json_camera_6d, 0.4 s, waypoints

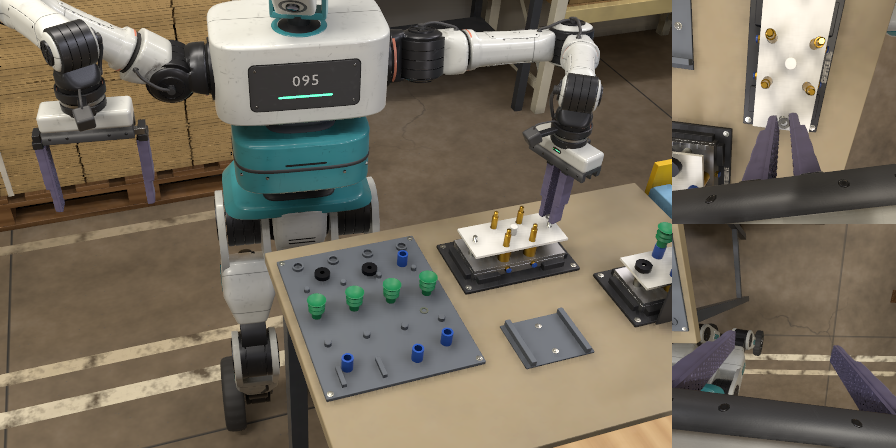R -362 -41 1198, -1 77 64, -99 10 -14, 128. L 407 -21 1449, -1 77 64, -55 -54 64, 15. Base. Camera 991, 1 -77 -64
{"right": {"position": [-0.362, -0.041, 1.198], "rotation": [0.168, 0.630, -0.758, -0.986, 0.098, -0.136], "gripper": 0.128}, "left": {"position": [0.407, -0.021, 1.449], "rotation": [-0.836, 0.345, -0.427, -0.548, -0.538, 0.640], "gripper": 0.015}, "base": [0.000, 0.000, 0.000]}

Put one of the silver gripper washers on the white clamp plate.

{"right": {"position": [-0.361, -0.041, 1.198], "rotation": [0.168, 0.630, -0.758, -0.986, 0.098, -0.136], "gripper": 0.128}, "left": {"position": [0.409, -0.019, 1.451], "rotation": [-0.837, 0.345, -0.426, -0.548, -0.537, 0.642], "gripper": 0.000}, "base": [0.000, 0.000, 0.000]}
